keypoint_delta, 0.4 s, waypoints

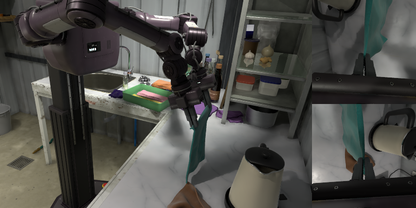R 154 412 744, 38 90 -19, 81 -43 -40, 4. L 237 414 911, 38 91 -19, -81 42 40, 3. Camera 676, 2 42 91, 100 -5 0

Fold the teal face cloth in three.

R499501498502498498495502501 L499501501504499498496503501
